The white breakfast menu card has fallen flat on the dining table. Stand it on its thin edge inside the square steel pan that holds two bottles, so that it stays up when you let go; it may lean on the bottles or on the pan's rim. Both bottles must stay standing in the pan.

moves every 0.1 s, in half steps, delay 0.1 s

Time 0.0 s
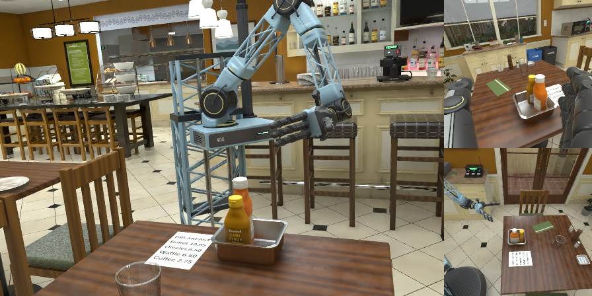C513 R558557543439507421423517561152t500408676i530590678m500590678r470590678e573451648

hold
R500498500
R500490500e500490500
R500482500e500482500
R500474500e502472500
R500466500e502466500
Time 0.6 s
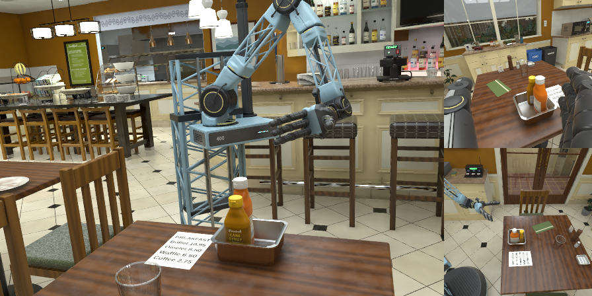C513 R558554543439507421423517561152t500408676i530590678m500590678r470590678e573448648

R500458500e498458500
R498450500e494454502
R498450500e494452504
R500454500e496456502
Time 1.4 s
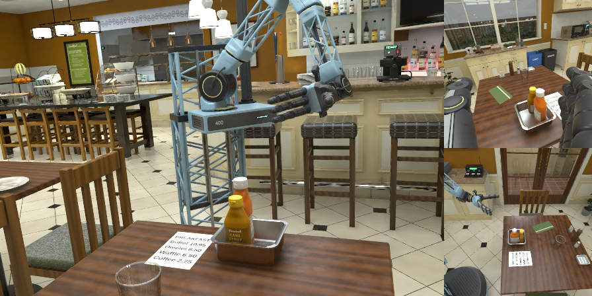C513 R558535543439507421423517561152t500408676i530590678m500590678r470590678e572429649

R500462500e502460498
R500460500e500460500
R498460500e500460500
R498458500e500458500
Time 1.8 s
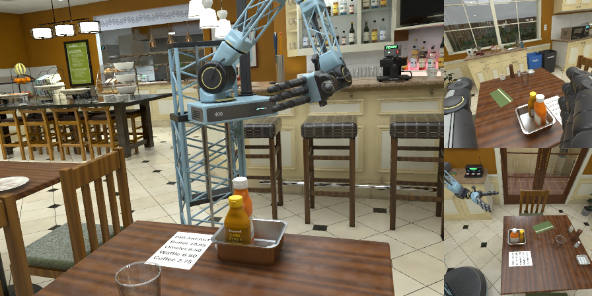C513 R558527543439507421423517561152t500408676i530590678m500590678r470590678e572423649

R500458500e502458500
R500458500e502458500
R500458500e500458500
R500460500e500460500
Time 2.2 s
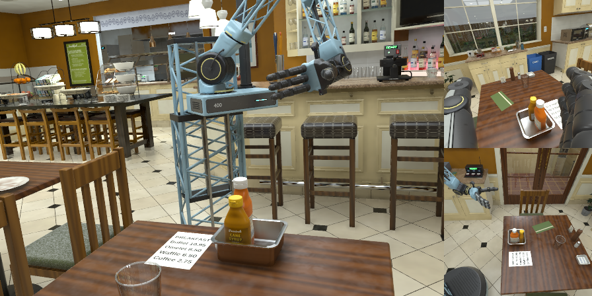C513 R558517543439507421423517561152t500408676i530590678m500590678r470590678e572411649

R500460500e500460500
R500458500e500458500
R498458500e500458500
R498458500e500458500
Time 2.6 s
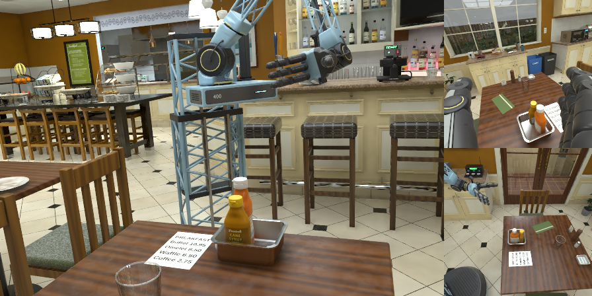C513 R558508543439507421423517561152t500408676i530590678m500590678r470590678e572402649

R500458500e500458500
R500458500e500460500
R500460500e500460500
R500460500e500460500
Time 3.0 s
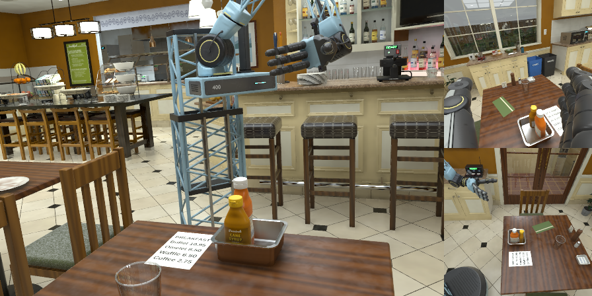C513 R558499543439507421423517561152t500408676i530590678m500590678r470590678e572393649

R500462500e502460500
R500466500e506464498
R500474500e508470496
R500484500e506480496
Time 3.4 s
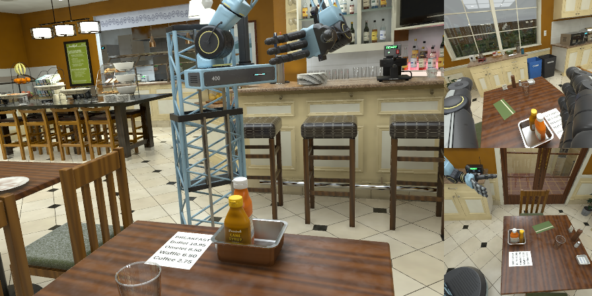C513 R558491543439507421423517561152t500408676i530590678m500590678r470590678e573385648

R498492500
hold
hold
hold
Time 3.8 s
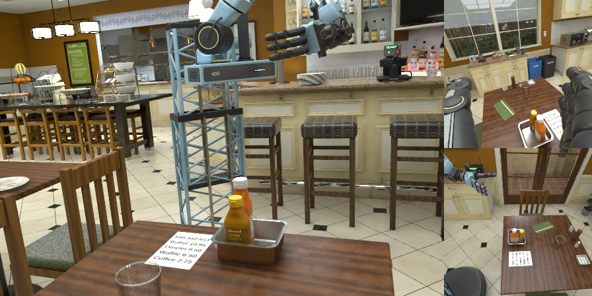C513 R558489543439507421423517561152t500408676i530590678m500590678r470590678e573384648

hold
R468526482506504488500
R436554466512510476500
R422566456516512472500
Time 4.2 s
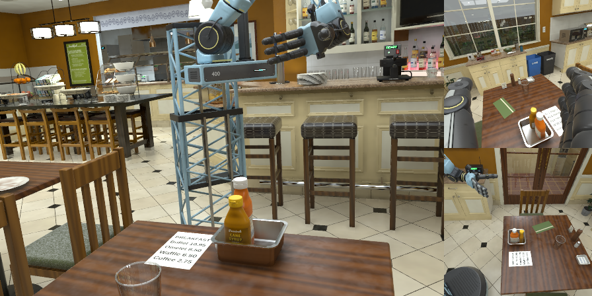C513 R551495540437515424427521565152t500408676i530590678m500590678r470590678e571384643

R424566458516512472500
R426566462512512472500
R426566462512512470500
R424566460512514470500
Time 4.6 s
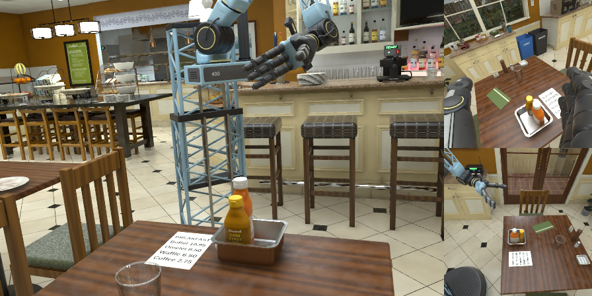C513 R535511531436535432438529573152t500408676i530590678m500590678r470590678e565385631

R424566460510514472500
R426566462508512472500
R426566462506512472500
R424566460506512472500
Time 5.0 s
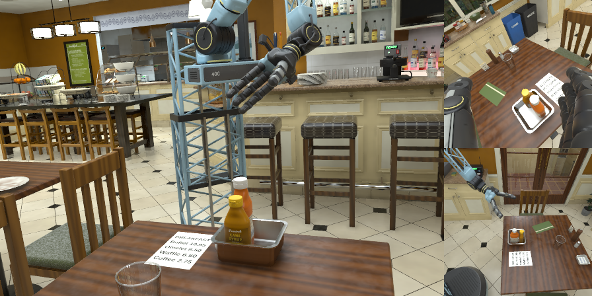C513 R518526522438552441453536581152t500408676i530590678m500590678r470590678e559389618

R424566460506512472500
R424568462504512472500
R424568462502514472500
R424568462502514472500
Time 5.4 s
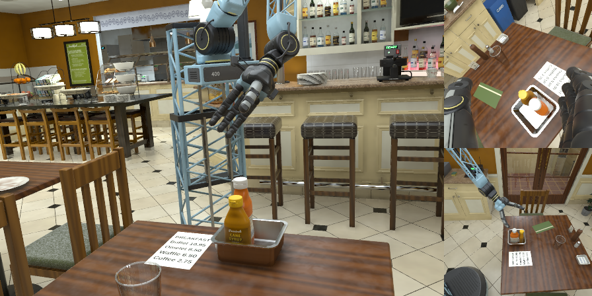C513 R502542513444565449470541586152t500408676i530590678m500590678r470590678e551396603

R426568460500512472500
R426568462500512472500
R428566464498512472500e430534436
R434558468498510474500e428530444
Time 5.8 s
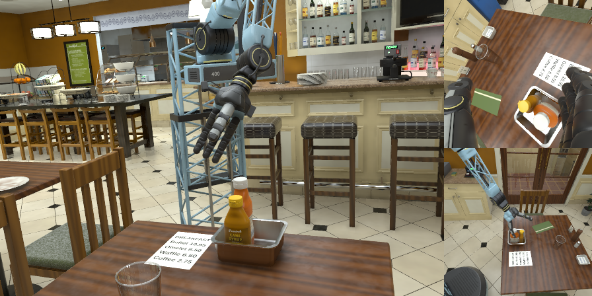C513 R486557505453575454489546588152t500408676i530590678m500590678r470590678e539404589

R442552472498508478500e428526452
R450546474496508480500
R454544474496508480500
R452542474496508480500
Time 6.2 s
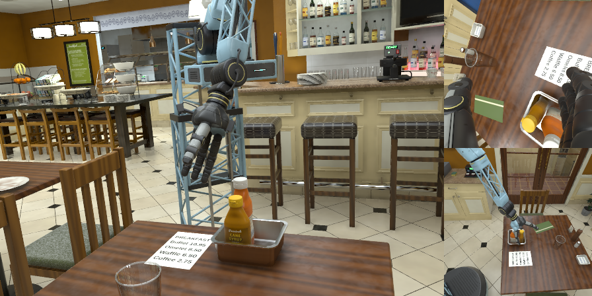C513 R474569499462581456502548588152t500408676i530590678m500590678r470590678e522410579

R454542476496506480500
R456542474496506480500
R452542474496506480500
R454544476496506480500
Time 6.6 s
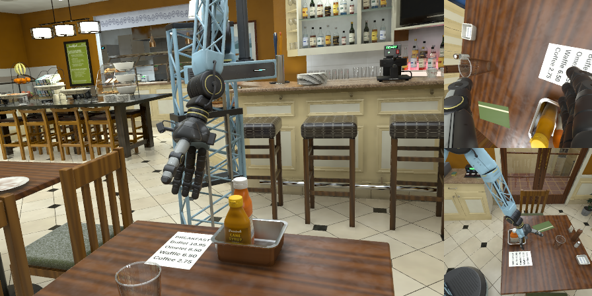C513 R464579494471585457515549586152t500408676i530590678m500590678r470590678e498416572

R454542474494508480500
R454542474494508478500
R452542474494506478500
R462532482494504484500
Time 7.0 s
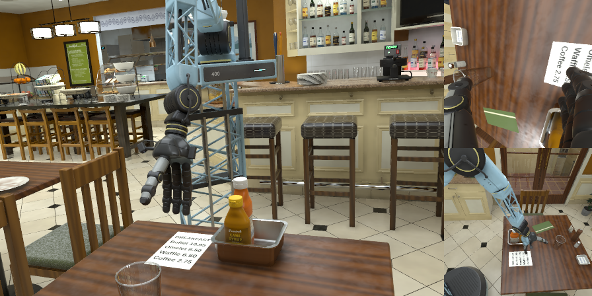C513 R454589489481588456528548583152t500408676i530590678m500590678r470590678e472424570

hold
R502498496
hold
hold
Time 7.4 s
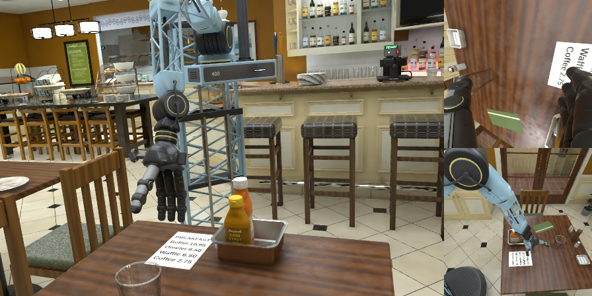C513 R452591487483587454530549582152t500408676i530590678m500590678r470590678e465427570

R494514490
R490536476
R486550466
R484552462500502500500
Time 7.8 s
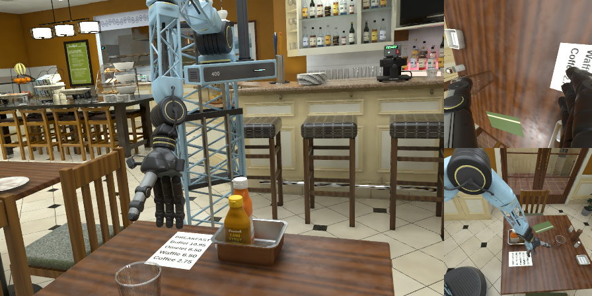C513 R450597483484588455530548582152t500408676i530590678m500590678r470590678e466434567

R484548466
R488546468
R486544472
R488544474
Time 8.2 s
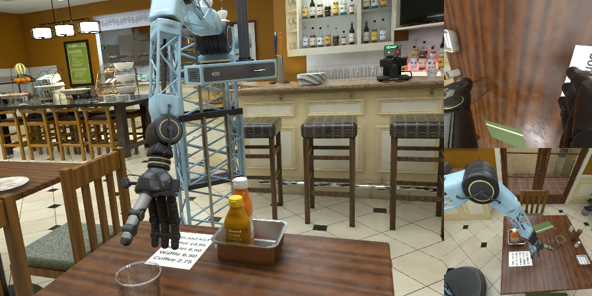C513 R447608476483588455531548582152t500408676i530590678m500590678r470590678e469446563

R490540478
R492536484
R496532492
R498530496
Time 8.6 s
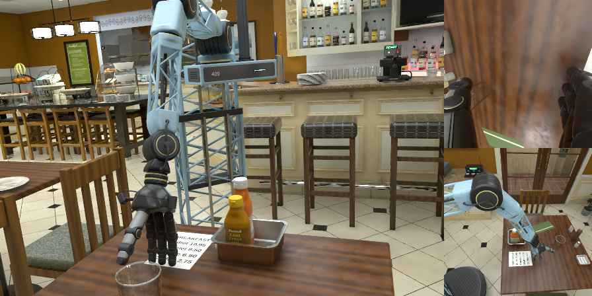C513 R445616472483588455530548582152t500408676i530590678m500590678r470590678e470456560

R502520506
R506508516
R510506524
R512506530
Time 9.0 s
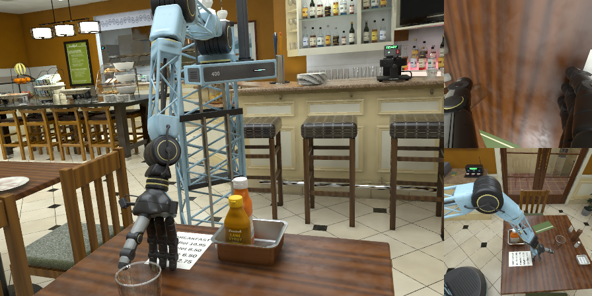C513 R446618474483588455530548582152t500408676i530589679m500589679r470589679e469457560

R516506540i500503499m500502499r500502499
R520506552496500500500m500503499
R522504558i500504499r500503499
R524504560496500500500i500505498m500504499r500503499e446490520
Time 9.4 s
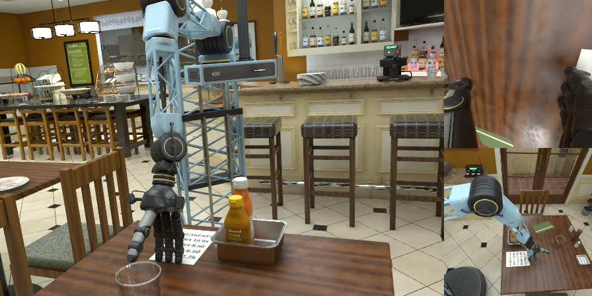C513 R450618485483587455530548582152t500407676i530588679m500589679r470590678e458453564

R526504560496498502500i500505498m500503499
R526504560
R524504562496500500500i500504498m500504498r500501500
R524504560494500500500
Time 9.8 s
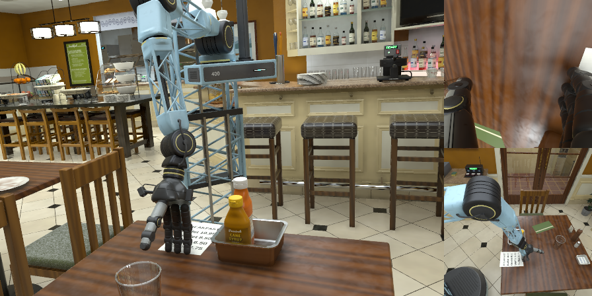C513 R454618497482587453530550582152t500407676i530591678m500590679r470590678e451450567

R520504546
hold
Ri500502499r500501499
hold
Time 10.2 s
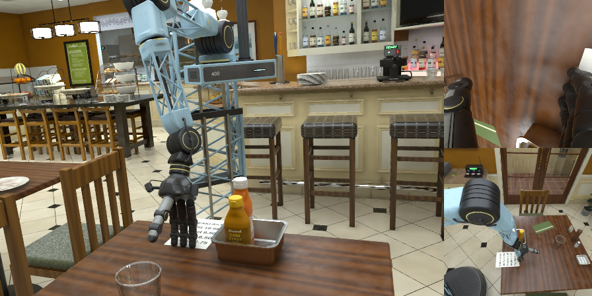C513 R457618503483586452529551581152t500407676i530591678m500591678r470590679e447449569

Ri500501499m500501499
R506488512496504504500t500504500i500496500m500496500r500497500
R512462528496508510500t500503501i500498501m500498501r500498501
R522454550494514520500t500509504i500494503m500494503r500495502
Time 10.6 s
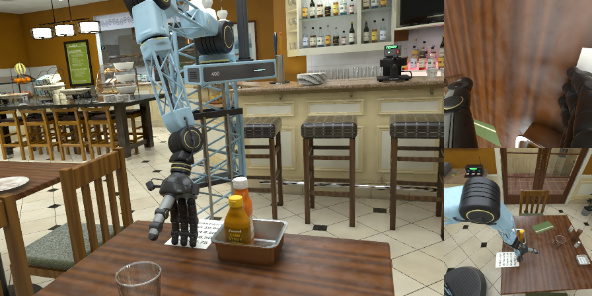C513 R458614506479585452530552580152t500410676i530589678m500589678r470588678e450446569

R532472574492520526500t500517505i500490503m500490503r500490503
R539492590492522530500t500502499i500496500m500496500r500497500
R541496596492522532500t500501497i500496498m500496498r500497498
R543496602490522534500t500499496i500496498m500496498r500497498e600546465
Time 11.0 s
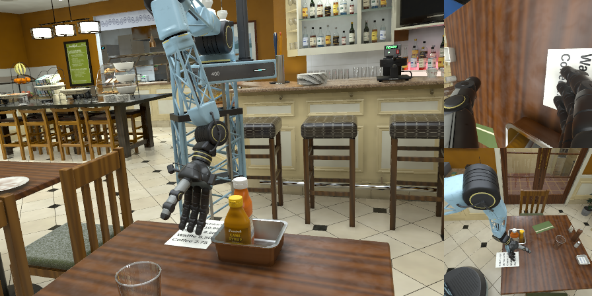C513 R465610523456575451529563572141t500418678i530582679m500582679r470583679e466446563

R547498608486522534500t500505498i500492499m500492499r500492499e598564467
R547500610484518530500t500508499i500490500m500491500r500490500e596574471
R547502612484514526500t500509500i500491500m500491500r500490500e594580477
R545502614482510522500t500508500i500490500m500490500r500490500e590588483
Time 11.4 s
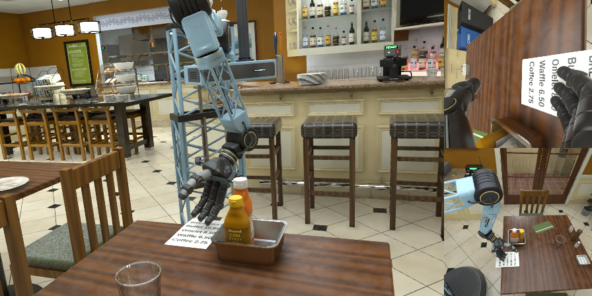C513 R474609547436559451524576560124t500425676i530571678m500572678r470572679e485460558

R543504612482506516500t500507500i500496500m500496500r500496500e578588488
R539510608482502510500t500506500i500496500m500496500r500496500e570594494
R537520606482498506500t500507500i500495500m500496500r500496500e568604500
R527544584484492502500t500507500i500492500m500492500r500493500e560612506
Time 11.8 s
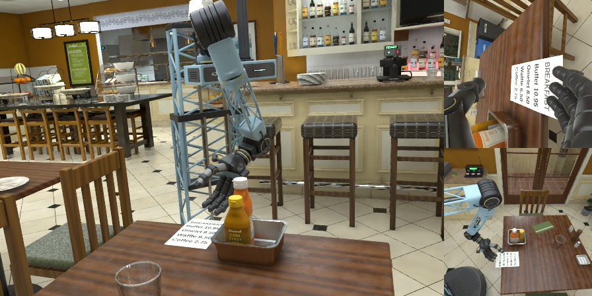C513 R483611570432547444519585549110t500432677i530565678m500566678r470566679e500480556

R514576550488484496500t500508500i500490500m500490500r500490500e544614512
R500592518492478490500t500508500i500489500m500489500r500489500e528598514
R492590498494476488500t500507500i500495500m500491500r500490500e514580514
R486564478496478490500t500507500i500495500m500490500r500490500e518544510
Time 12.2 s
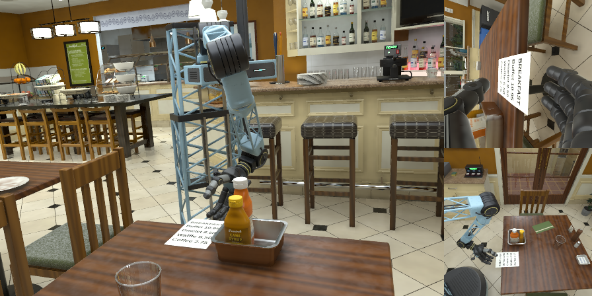C513 R484629576444546431517588545090t500440677i530554678m500554678r470554678e507502559

R482532462498484492500t500507500i500495500m500495500r500495500e536502504
R482514454500488494500t500508500i500492500m500494500r500495500e530482500
R482510454500492494500t500508500i500490500m500493500r500493500
R486506468500494496500t500509500i500489500m500490500r500490500
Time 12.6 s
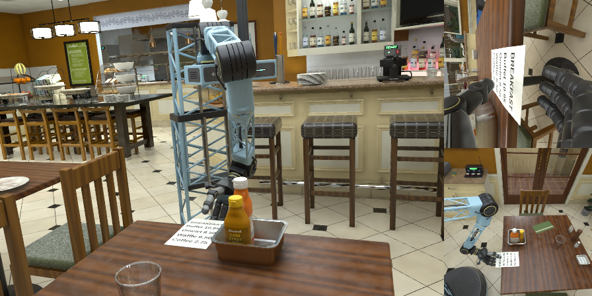C513 R481634566453547425517588545075t500448677i530547678m500546678r470547678e512501560

R492502486t500510500i500489500m500490500r500489500
Rt500511500i500495500m500495500r500495500
Rt500505500i500496500m500496500r500496500
Rt500506500
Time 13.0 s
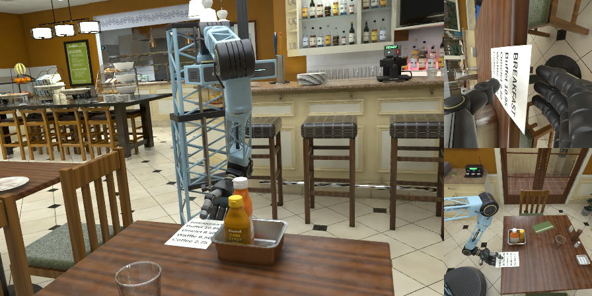C513 R480634564454548425516588545056t500458677i530538678m500538678r470538679e511501560

Rt500504498i500497499m500497499r500496499
R502498502t500503499r500498499
R502496502t500505500i500495500m500495500r500495500
R502494502t500507500i500493500m500492500r500493500
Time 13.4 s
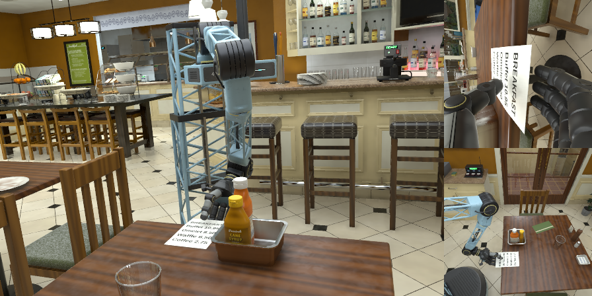C513 R480634565454548425516588545049t500462676i530535678m500535678r470535678e512501560

R502492504t500510500i500490500m500490500r500490500
R502492504t500512500i500489500m500489500r500489500
R502494504t500512500i500489500m500489500r500488500
R502494504500502500500i500494500m500494500r500494500
